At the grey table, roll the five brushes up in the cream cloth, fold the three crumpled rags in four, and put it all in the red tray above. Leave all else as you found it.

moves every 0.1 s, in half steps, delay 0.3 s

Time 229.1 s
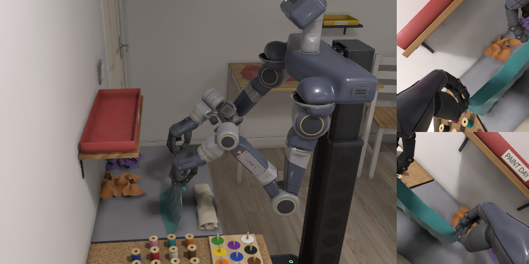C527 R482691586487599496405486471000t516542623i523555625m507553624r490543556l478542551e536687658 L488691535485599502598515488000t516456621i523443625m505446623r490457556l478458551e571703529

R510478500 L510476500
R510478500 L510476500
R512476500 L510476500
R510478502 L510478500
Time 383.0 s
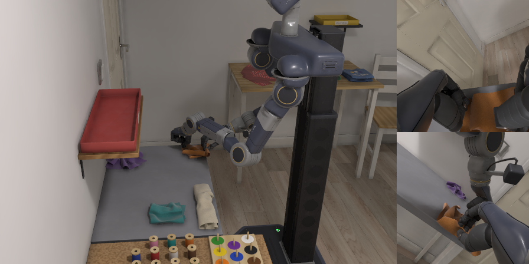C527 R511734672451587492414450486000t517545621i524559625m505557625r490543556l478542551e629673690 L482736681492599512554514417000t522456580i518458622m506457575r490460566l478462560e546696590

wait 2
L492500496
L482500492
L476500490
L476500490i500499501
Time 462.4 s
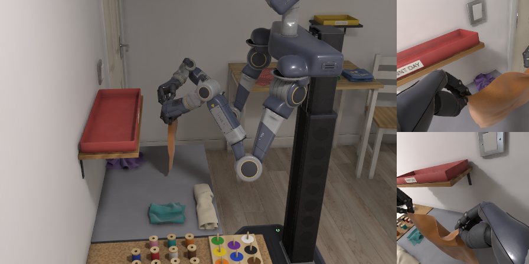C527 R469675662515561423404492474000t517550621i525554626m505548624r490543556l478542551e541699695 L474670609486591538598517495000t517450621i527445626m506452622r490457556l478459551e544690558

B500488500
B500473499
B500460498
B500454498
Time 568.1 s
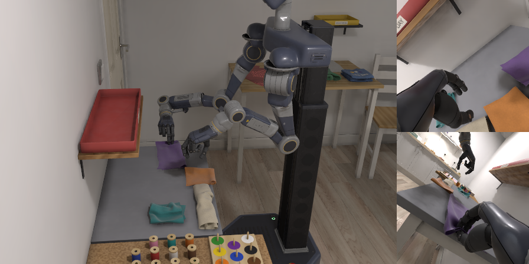C527 R468735689505585448509448415000t516544621i523557624m506555624r490543556l478541551e531694723 L497703602483598498598517509040t515480625i524425626m506425626r490460566l478461560e591700627

R506466476512500502500
R506468476512498502500
R506470472514498502500
R506470470514500500500
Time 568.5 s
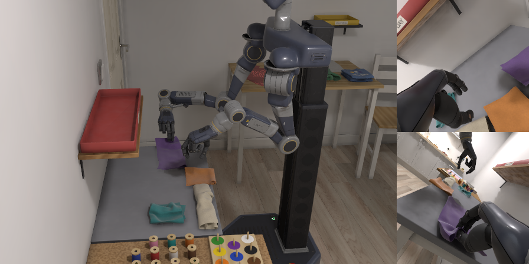C527 R468728685504590456509456411000t516544621i523557624m506555624r490543556l478541551e534696721 L497703602483598498598517509040t515480625i524425626m506425626r490460566l478461560e591700627

R506470466514500500500
R506472466514500502500
R506474466514500502500
R506478464514500502500
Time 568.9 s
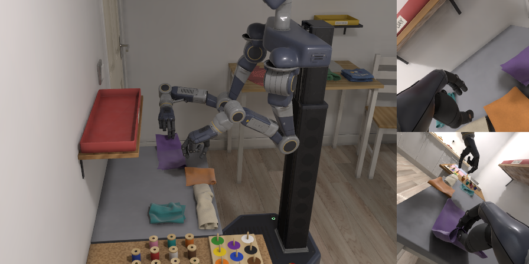C527 R469721678504594467510467406000t516544621i523557624m506555624r490543556l478541551e535697719 L497703602483599498598517509040t515480625i524425626m506425626r490460566l478461560e590700627

R506482464514500502500
R506484464514500502500
R506488464516500502500
R506490464516500502500
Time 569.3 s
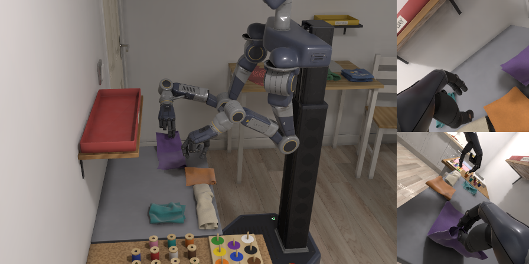C527 R470717671502597478511478403000t516544621i523557624m506555624r490543556l478541551e534696716 L497703602483598498598517509040t515480625i524425626m506425626r490460566l478461560e590700627

R506492464514500502500
R506494466512500502500
R508498470512500502500
R506502472510500502500
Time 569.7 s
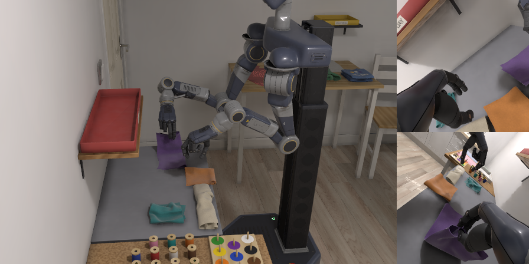C527 R471715664501599488511488401000t516544621i523557624m506555624r490543556l478541551e532696715 L497703602483598498598517509040t515480625i524425626m506425626r490460566l478461560e591700627

R506504474510500502500
R506506476510500502500
R506508476508500502500
R506508476508500500500
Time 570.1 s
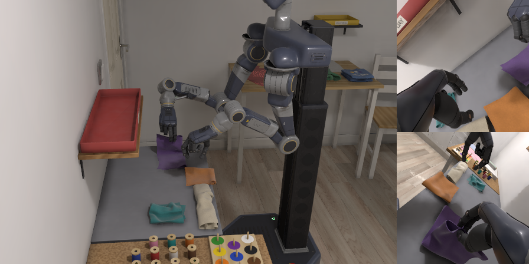C527 R472715658500600497511497401000t516544621i523557624m506555624r490543556l478541551e530695712 L497703601483598498598517509040t515480625i524425626m506425626r490460566l478461560e591700627

R504510478508500500500
R504512478508500502500
R506514478508500502500
R506516478506502502500
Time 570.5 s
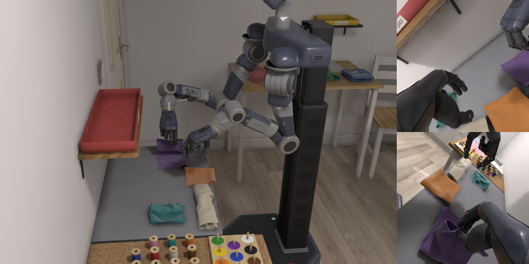C527 R473717653500600504511504401000t516544621i523557624m506555624r490543556l478541551e529694710 L497703601483598498598517509040t515480625i524425626m506425626r490460566l478461560e591700627

R506516478506500502500
R506518480508500500500
R504520480508500500500
R504522480508500502500
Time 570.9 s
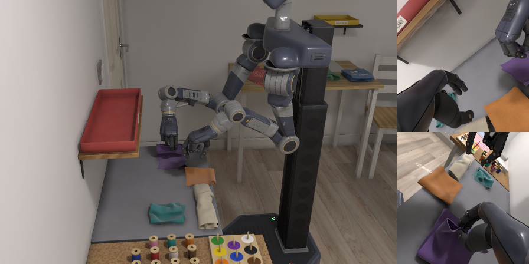C527 R474721648498599510511510401000t516544621i523557624m506555624r490543556l478541551e528693708 L497703601483598498598517509040t515480625i524425626m506425626r490460566l478461560e591700627

R506522482508500502500
R506522486508500502500
R506518490
R504516492504500500500
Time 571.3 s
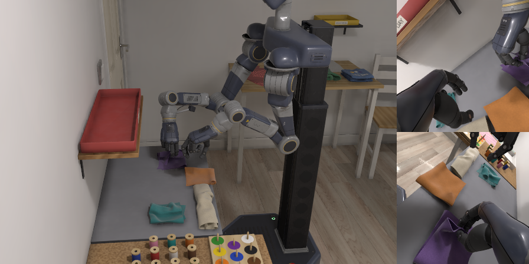C527 R474726644498599517511517402000t516544621i523557624m506555624r490543556l478541551e527692705 L497703601483599498598517509040t515480625i524425626m506425626r490460566l478461560e591700627

R504514496
R504510498502500502500
hold
hold
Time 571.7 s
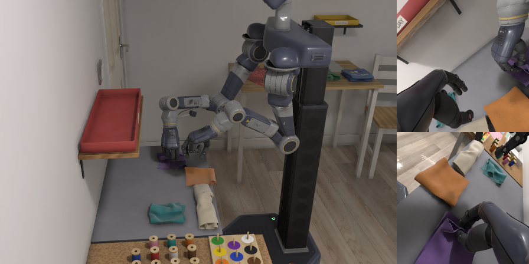C527 R475729642498598520511520403000t516544621i523557624m506555624r490543556l478541551e527692704 L497703601483598498598517509040t515480625i524425626m506425626r490460566l478461560e591700627

hold
hold
R502500500
hold
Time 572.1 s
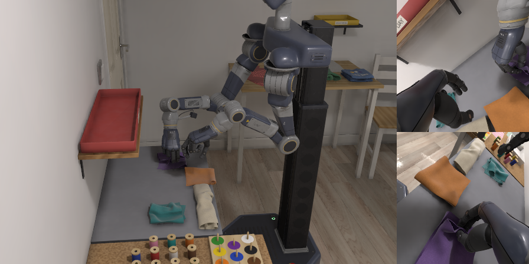C527 R475731642497598521510521403000t516544621i523557624m506555624r490543556l478541551e527692704 L497703601483598498598517509040t515480625i524425626m506425626r490460566l478461560e591700627

R502502498
R504502496
R504502496
R502502496t501511496i499493498m499494498
R502502496t501510497m499495498
R502500496t501509497
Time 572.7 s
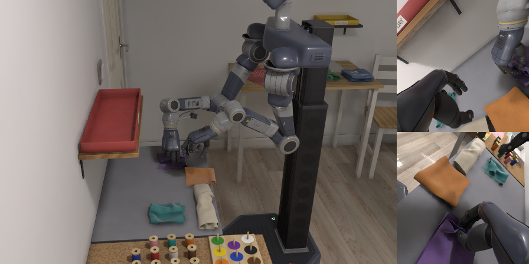C527 R476731641497598521510521403000t516544621i523557624m506555624r490543556l478541551e527692704 L497703601483598498598517509040t515480625i524425626m506425626r490460566l478461560e591700627

R502498496t500504499i500496499m500498499r500499502l500499501
R502498496t499493501i500502500m501505500r500499504l501498505
R502498496t499488502i500505500m501507501r500498509l501498508
R502500496t499487502i500506500m501508501
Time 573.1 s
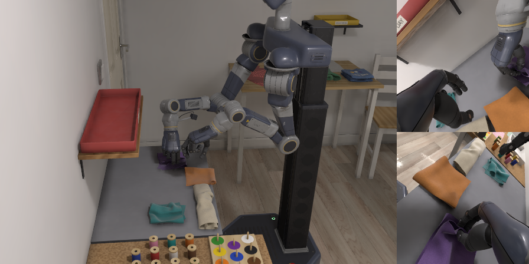C527 R476732640497598521510521403000t516544622i523557625m505555624r490543556l478541551e527692703 L497703601483598498598517509040t515480625i524425626m506425626r490460566l478461560e591700627

R502500496t499490501i500506500m500506501
R502498496t500494500i500505500m500506500r500500502l500500502
R502498494t500496500i500504500m500504500l500500501
hold
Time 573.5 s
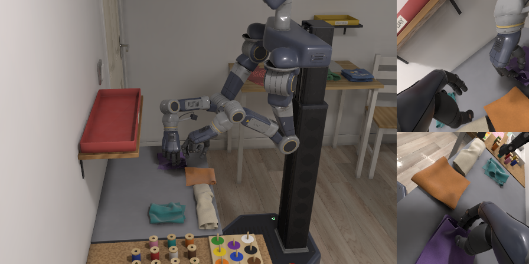C527 R476732639497598521510521403018t515530624i523563625m507563625r490541565l479539559e527692703 L497703601483598498598517509040t515480625i524425626m506425626r490460566l478461560e591700627

hold
R502498500500500500500
hold
hold
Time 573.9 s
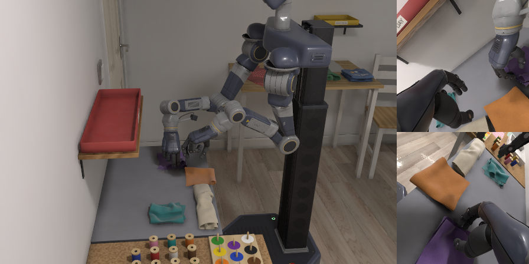C527 R476732638497598521510521403025t515527624i523567625m507567625r490541566l479539560e527692702 L497703601483598498598517509040t515480625i524425626m506425626r490460566l478461560e591700627

R502488500
R502478500
R502474500
R502474500
R502474502498504500500
R506474504496508500500t500499500i500501500m500501500
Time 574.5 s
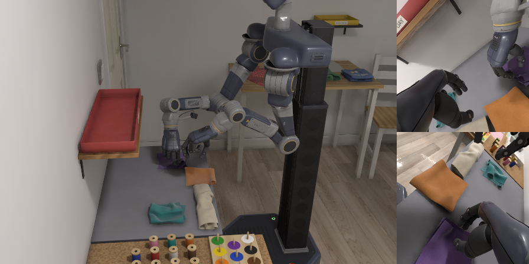C527 R476729638497598521510521403025t515527624i523567625m507567625r490541566l479539560e526691702 L497703601483598498598517509040t515480625i524425626m506425626r490460566l478461560e591700627

R508474508494514500500
R510472514492520500500t500498500i500502500m500502500
R512470518488524502500
R514470520486528502500t500498500i500502500m500502500
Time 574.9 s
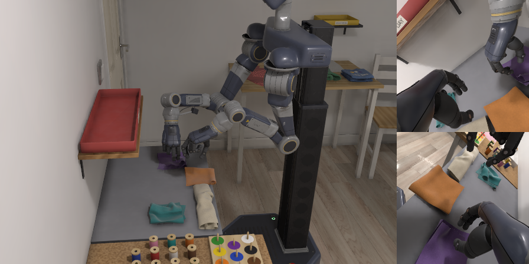C527 R477723638498598519506519402026t515526624i523567625m507568625r490541566l479539560e526691702 L497703601483599498598517509040t515480625i524425626m506425626r490460566l478461560e591700627

R516470520488530502500t500498500
R516470520488530502500t500498500i500502500m500502500
R516472520486528502500
R516474522488528502500t500498500i500502500m500502500
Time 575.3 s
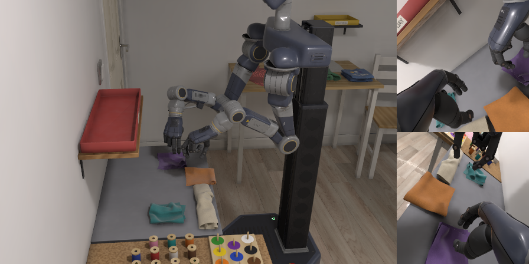C527 R479716642500600509484509402031t515524624i523570625m507570625r490541566l479539560e534696706 L497703601483599498598517509040t515480625i524425626m506425626r490460566l478461560e590700627

R520476524490530504500
R522480524490532506500t500498500i500502500m500502500
R524484526490532506500
R526486528492530506500t500498500i500502500m500502500
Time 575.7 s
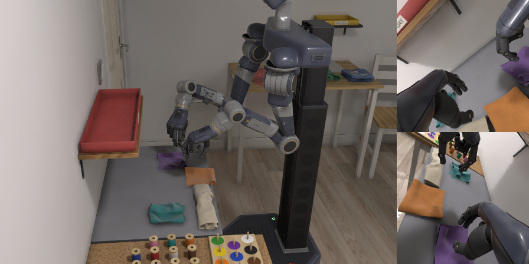C527 R483710646498600499462499407035t515522624i523572625m507572625r490541566l479539560e543700709 L497703601483599498598517509040t515480625i524425626m506425626r490460566l478461560e590700627

R526488528492530506500
R526488528492532506500t501497500i500502500m500502500 L502500500
R526486528492532508500
R526486526492530508500t500498500i500502500m500502500
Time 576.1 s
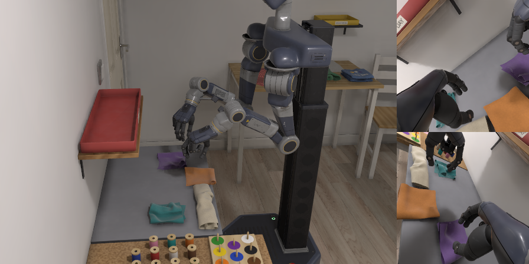C527 R487707651494600494444491418038t514521624i523574625m507574625r490541566l479539560e553703712 L497703601483598498598517509040t515480625i524425626m506425626r490460566l478461560e590700627

R526486526492530506500
R524488526492530506500
R516492516496518504500
hold
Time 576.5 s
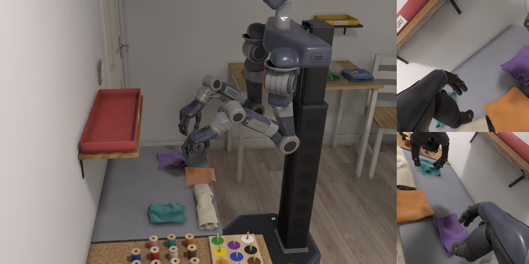C527 R492704657486598489426483434043t515518624i524576625m507576625r490541566l479539560e567704715 L497703601483599498598517509040t515480625i524425626m506425626r490460566l478461560e590700627

R502500500500500500500
R500500500
R498500500500502500500
R488510492502512498500
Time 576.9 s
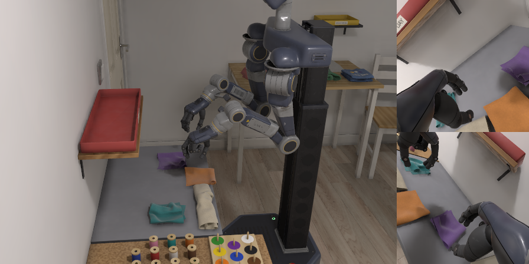C527 R494703660483598488420479444043t515518624i524576625m507576625r490541566l479539560e575703717 L497703601483599498598517509040t515480625i524425626m506425626r490460566l478461560e590700627

R476522484502522494500
R470528482502528494500
R468528482502528494500
R468526482502528494500
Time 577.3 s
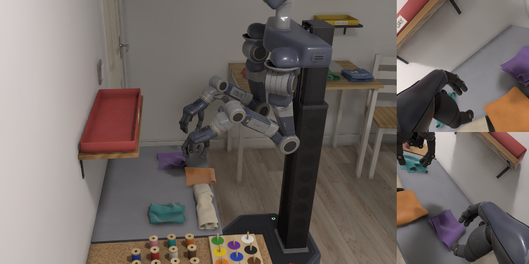C527 R492705659484598490416481449044t515518624i524576625m507576625r490541566l479539560e574703717 L497703602483598498598517509040t515480625i524425626m506425626r490460566l478461560e590700627

R470526482504528494500
R470526484504528496500
R472526486502528496500
R476526486500526496500
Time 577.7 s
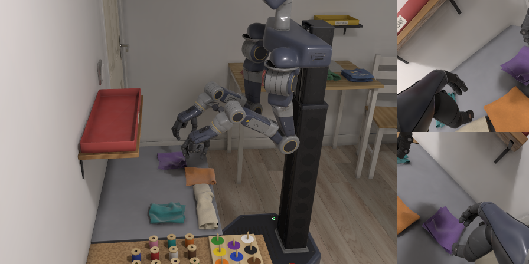C527 R484712655488599496405487470044t515518624i524576625m507576625r490541566l479539560e562704714 L497703601483598498598517509040t515480625i524425626m506425626r490460566l478461560e591700627

R478526486500524494500
R480526488500524494500
R482528490500524496500
R482528490500522496500
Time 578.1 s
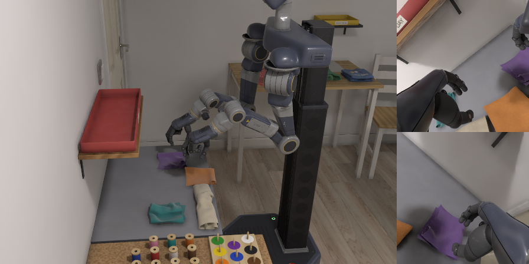C527 R479717652490600499401490487044t515518624i524576625m507576625r490541566l479539560e556703711 L497703601483598498598517509040t515480625i524425626m506425626r490460566l478461560e591700627

R482526490500522496500
R484526492500520496500
R488524492500516496500
R492522496500512498500
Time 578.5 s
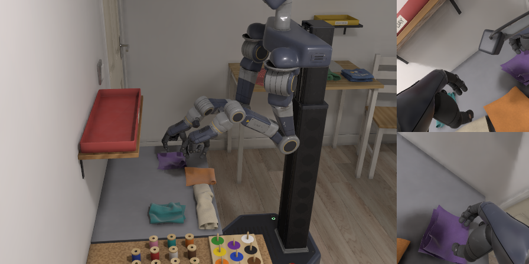C527 R475724649494600500400494505044t515518624i524576625m507576625r490541566l479539560e550702707 L497703601483598498598517509040t515480625i524425626m506425626r490460566l478461560e591700627

R496522498500508498500
R498520498
R500518500
R502514502
